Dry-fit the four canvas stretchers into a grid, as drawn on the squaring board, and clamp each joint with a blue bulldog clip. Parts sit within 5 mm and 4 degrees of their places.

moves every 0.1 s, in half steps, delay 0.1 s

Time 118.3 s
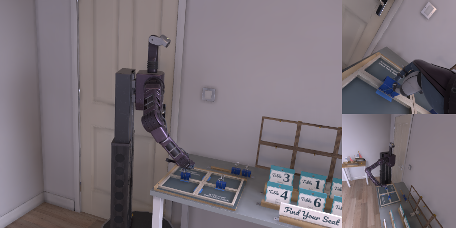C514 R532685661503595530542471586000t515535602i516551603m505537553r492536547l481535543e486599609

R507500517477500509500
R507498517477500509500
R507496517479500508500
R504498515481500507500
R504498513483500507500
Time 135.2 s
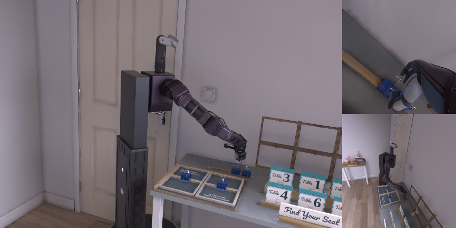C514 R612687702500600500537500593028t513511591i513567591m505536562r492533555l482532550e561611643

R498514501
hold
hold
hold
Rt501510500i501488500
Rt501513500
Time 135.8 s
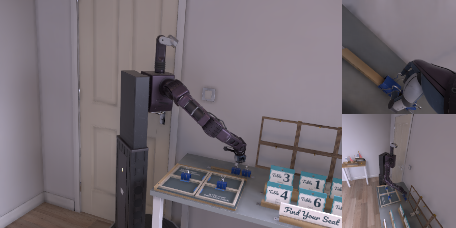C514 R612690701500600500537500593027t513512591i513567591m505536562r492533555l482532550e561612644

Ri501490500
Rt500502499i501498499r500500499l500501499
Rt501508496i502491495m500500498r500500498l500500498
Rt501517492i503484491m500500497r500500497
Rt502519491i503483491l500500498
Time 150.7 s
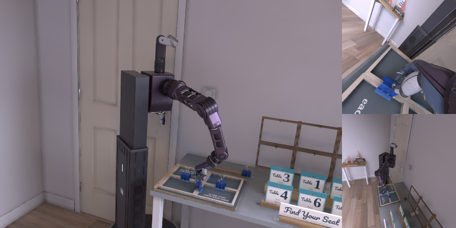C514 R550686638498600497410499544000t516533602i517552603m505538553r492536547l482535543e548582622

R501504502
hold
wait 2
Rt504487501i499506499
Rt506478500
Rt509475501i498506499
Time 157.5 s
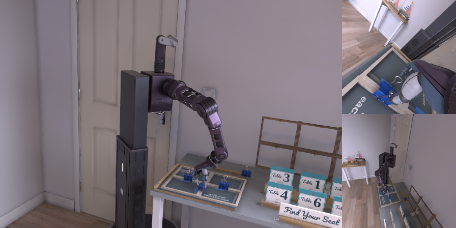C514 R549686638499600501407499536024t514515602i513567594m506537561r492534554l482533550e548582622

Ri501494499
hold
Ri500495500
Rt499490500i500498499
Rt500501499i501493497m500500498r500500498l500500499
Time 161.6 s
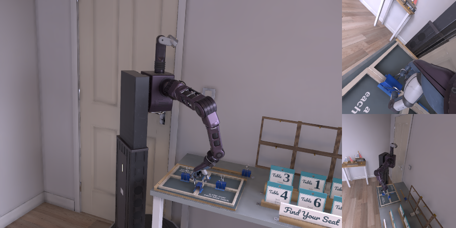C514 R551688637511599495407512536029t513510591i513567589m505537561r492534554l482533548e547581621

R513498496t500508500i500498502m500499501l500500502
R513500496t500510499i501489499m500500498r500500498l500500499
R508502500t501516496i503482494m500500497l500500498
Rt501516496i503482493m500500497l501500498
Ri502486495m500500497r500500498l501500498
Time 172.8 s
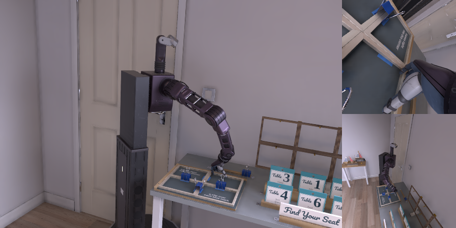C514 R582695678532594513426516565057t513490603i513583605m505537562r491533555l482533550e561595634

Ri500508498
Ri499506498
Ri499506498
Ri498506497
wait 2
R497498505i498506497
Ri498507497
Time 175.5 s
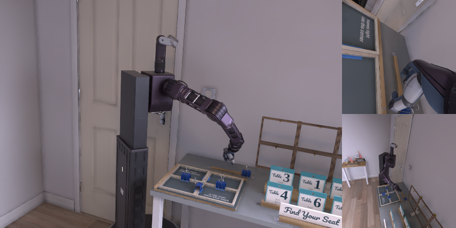C514 R599678684518598497472508596028t513511591i513568591m505537562r491534556l482533550e563588633

R544492523501538510500
R558492527503538510500
R563496530505538509500
R560502527505538509500
R557506525504536507500
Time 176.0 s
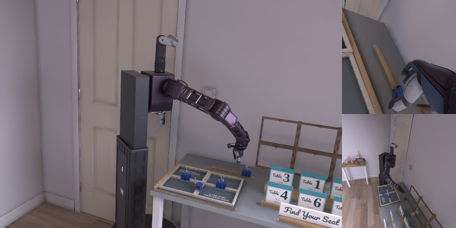C514 R612677690507600496504504600029t513511591i513568591m505537562r491534556l482533550e568590640

R555508524504536507500
R552510521506536507500
R547512518506534507500
R540512516506528505500
R534510515502520501500
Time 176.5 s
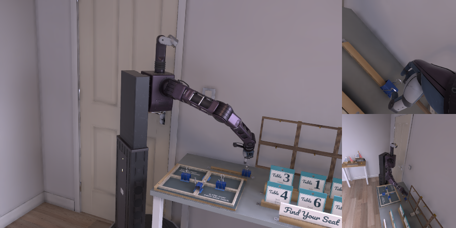C514 R624680694501600499530501595029t513511591i513568591m505537562r491534556l482533550e573595649

R519506509502510499500
hold
R504498499
hold
hold
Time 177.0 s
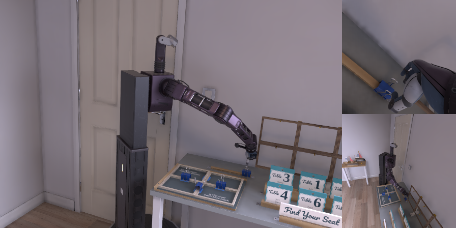C514 R627681696501600500536499593029t513511591i513568591m505537562r491534556l482533550e574596651

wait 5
R504510499499500504500
R504522499
R503532497
R503534495
R501532496501502504500
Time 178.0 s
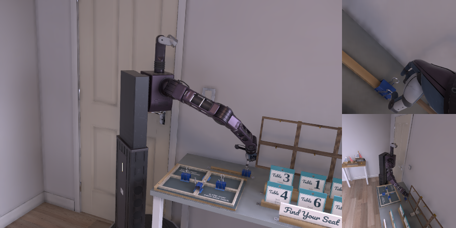C514 R627685696501600500536500593029t513511591i513568591m505537562r491534556l482533550e574601654

R501528496
R501518496
hold
hold
hold
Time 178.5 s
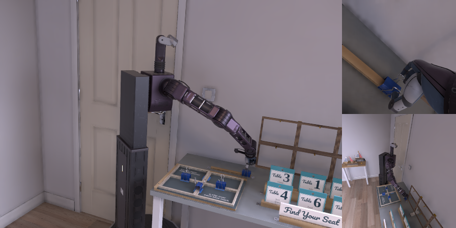C514 R627690696500600500536500593029t513511591i513568591m505537562r491534556l482533550e574604656

Rt501510500i501488501
Rt501513500
Ri501490500
Rt501504500i501497499
Rt500499498i501494497m500500499r500500499l501500499
Rt501507495i503487493m500500497r500500497l501500498
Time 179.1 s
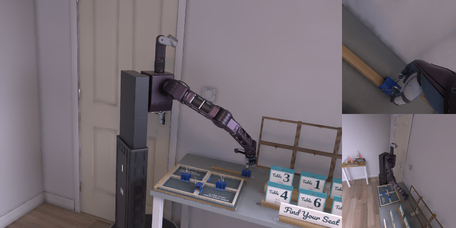C514 R627690696500600499536500593012t514522591i515556592m505537562r491534556l482533550e574604656

Rt502517492i504480489
Rt502518492i503484491m500500497l501500498
Rt502512495i502489496m500500497r500500498l501500498
Rt500504499i500495501m500500498r500500498
Rt500501500i500498502m500500498r500500498l500500498
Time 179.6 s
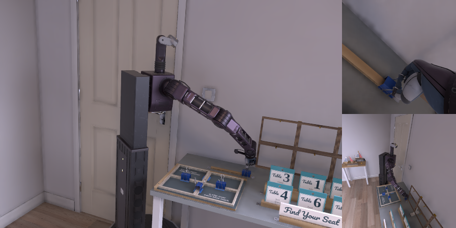C514 R627691696501600500536500593000t515531588i517542588m505537557r491533552l483533547e573604656

Rt500499500i500499501m500500498r500500498l500500498
Rt500498500i500501500m500500498r500500498
Rm500500498r500501498l500501498
R503494495t500507496i501494496m500500499l500501499
R503496495t502514491i503488491
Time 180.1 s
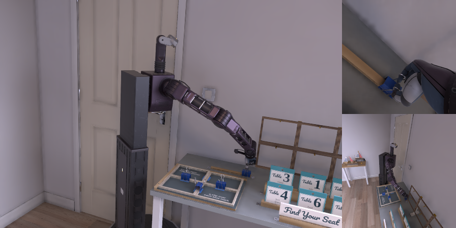C514 R627691696501600500536500593000t515529589i517543589m505537554r492534549l482534544e573604656

R501498496t502515490i502487490m500501499r500501499l500501499
R501498496t502516491i502485492
Rr500501499
Ri503485490m500500499r500501499
Rt502519489i504483487
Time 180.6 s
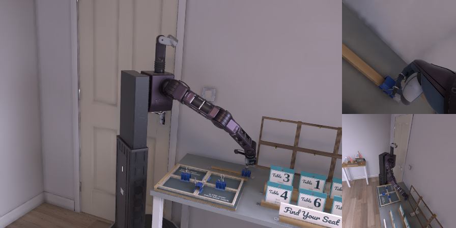C514 R627691696501600499536500593000t515532590i517540590m505538553r492536547l482535543e573605656

Rr500501499
Ri504483486
Rt502520487i504483484
hold
Rt506498509i499502504
Rt507499509i500499503
Ri501493500
R501500496t507500503i501493500
Ri501493500
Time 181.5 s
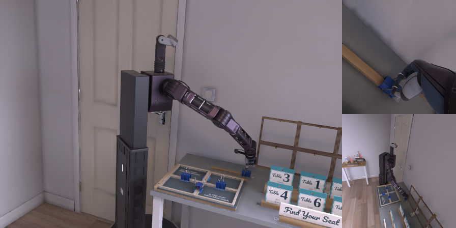C514 R627691696501600499536501593000t517531596i515543597m505538553r492536547l482535543e574604656

Ri502493500
Rt507500502i501493500
hold
Rt508500502i499495498
Rt510501501i499493495
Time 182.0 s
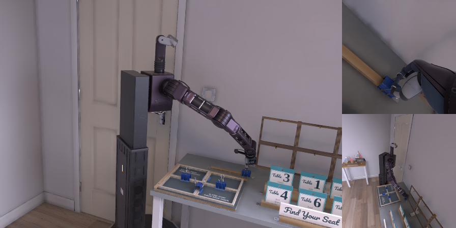C514 R627690696502600499536500593000t518530597i517543600m505538553r492536547l482535543e574604656

Rt513500501i500492495
Rt515500500i501490493
Ri501489494
Rt515500500
R498496494
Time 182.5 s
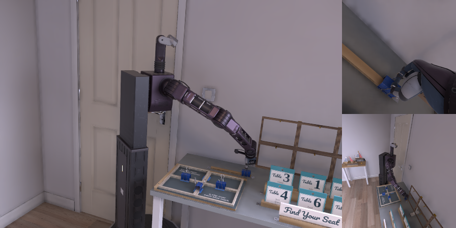C514 R627690696502600499536500593000t520530597i518542597m505538553r492536547l482535543e574604656

R498494494
R499492496
hold
hold
Rt498499504i499493499
Rt495511503
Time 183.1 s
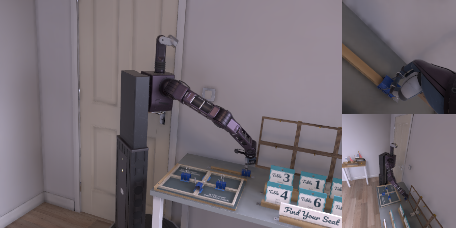C514 R627690696501600499536500593000t520530597i518542598m505538553r492536547l482535543e574604656

Rt495511502i499493499
Ri499493499
Rt497509501i499493500
Rt500509501
Rt502508500i500493499
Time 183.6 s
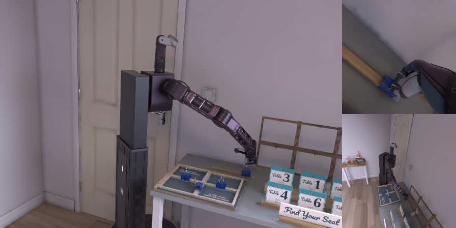C514 R627690696500600499536501593000t518532600i517546602m505538553r492536547l482535543e574603656

hold
hold
R503492495
R503490495
R503490495
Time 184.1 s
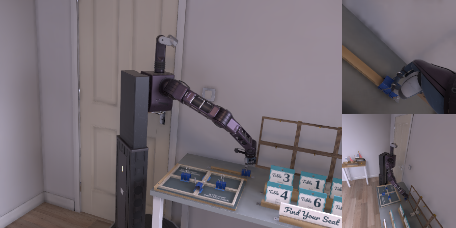C514 R627690696499600499536501593000t519533600i517547601m505538553r492536547l482535543e574603656

hold
R503490495
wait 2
Rt496504504
Rt495504504
Rt495504504i501493500
Rt495504503
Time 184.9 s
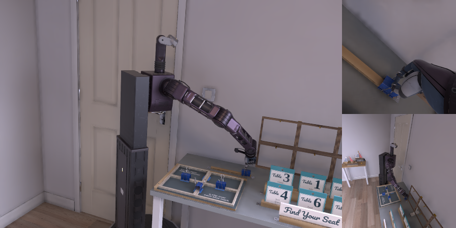C514 R627689696499600499536501593000t518534601i518547602m505538553r492536547l482535543e574603656

hold
Rt493503502i500493500
hold
hold
hold
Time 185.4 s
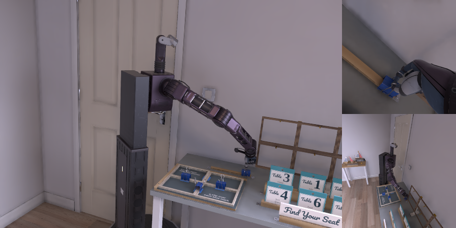C514 R627689696500600499537501593000t519534602i519548603m505538553r492536547l482535543e574603656

R503478497
R501460496
R494436493502498501500
R482428488502494501500
R465442487506482500500
R452466487508468500500
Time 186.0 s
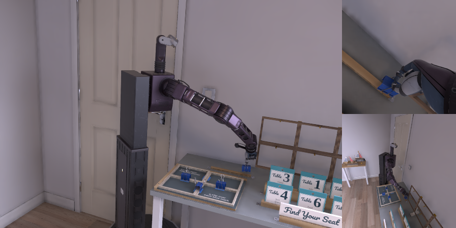C514 R625678695500600500534500594000t518535602i519548603m505538553r492536547l482535543e572593647

R447482488511460501500
R451488489511458501500
R453494489509458502500
R455496490509458502500
R455496490509458502500
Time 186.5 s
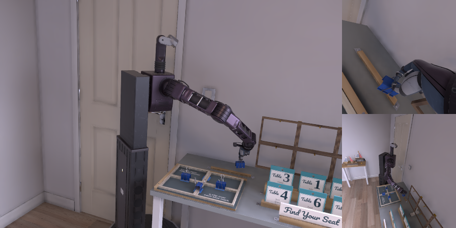C514 R613675692499600507501493600000t518535602i519548603m505538553r492536547l482535543e569594642

R455496488509458502500
R451496487507458502500
R446496486507458504500
R442496486507458504500
R439496484507458504500
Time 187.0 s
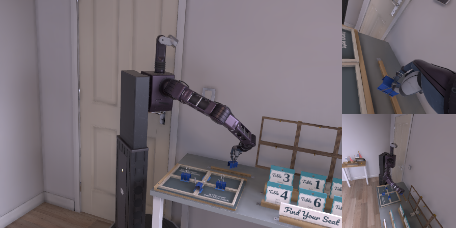C514 R601674689493599513466485593000t518535602i519548603m505538553r492536547l482535543e567594641

R444498485508458506500
R451500487506458507500
R455500490506460507500
R458500491506460507500
R458500491506458507500
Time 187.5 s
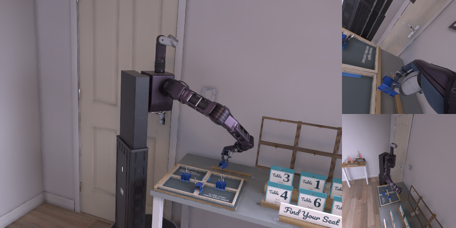C514 R589674685484598515437478575000t518535602i519548603m505538553r492536547l482535543e567595641

R458502491504458507500e511502516
R458502491504460507500
R460502491502464508500
R462500492502470506500
R467500493501478504500e502496501
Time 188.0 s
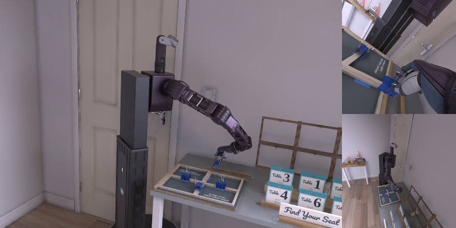C514 R578675683473596512418471549000t518535602i519548603m505538553r492536547l482535543e569596644

R478500496e502494499
Re502496501
hold
hold
hold
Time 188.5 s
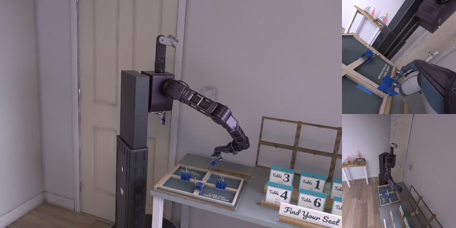C514 R575675682472595510415470543000t518535602i519548603m505538553r492536547l482535543e569595644

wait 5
R492506488497500503500
R484516473493500504500e500500500
R476528459491500507500e501504502
R473534458490500507500
R479538469
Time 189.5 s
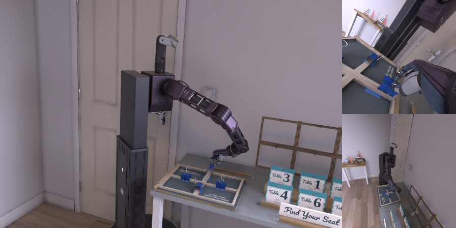C514 R571680675468594506416469545000t518535602i519548603m505538553r492536547l482535543e569596644

R483536486
R485524500
R483510507498500499500
R483500507496500493500
R485498506494500487500
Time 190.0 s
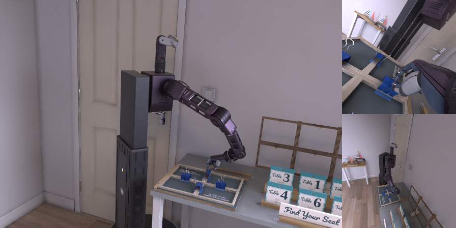C514 R568685673469595503416471546000t518534602i519548603m505538553r492536547l482535543e569598644

R483498507492500479500
R481498507488500472500
R481498507487500470500
R483498507490500474500
R487500506494500481500
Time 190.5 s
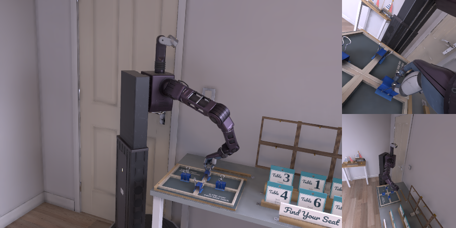C514 R565685674490599494412494547000t518534602i519548603m505538553r492536547l482535543e565592638

R491502505496500487500
hold
hold
R499498502
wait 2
Rt502487501i500507500
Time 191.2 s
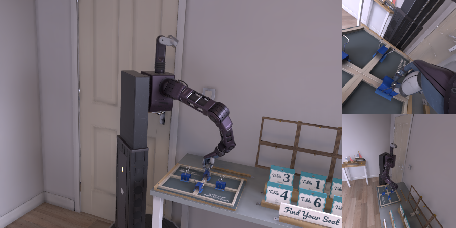C514 R564686675496600492412500547000t518534602i519548603m505538553r492536547l482535543e565591636

Rt503481500i498507499
Rt505477500
Rt507477502i498508500
Rt510480502i497510502
Rt504480504i497513504
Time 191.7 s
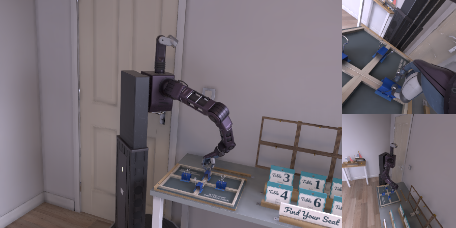C514 R564686674495600493411499546006t516525598i518549598m505538553r492536547l482535543e565591636

Rt501477505i498514504
hold
hold
Rt506496504i504513504
Rt507496505i505513504
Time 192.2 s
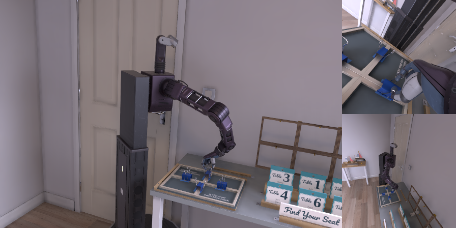C514 R564686674496600492411500547006t515525600i518550599m505538553r492536547l482535543e565591636

Rt505493505i505513504
Rt503483505i505513503
Rt502474505i503514503
Rt501468504i500514503
R497500497
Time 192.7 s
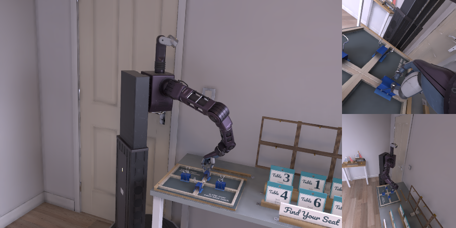C514 R564686675495600493412499547002t519531601i521553600m505538553r492536547l482535543e565591636

R497502497
hold
Rt500484503i499514503
Rt500477503i497514503
Rt501474503i497514503
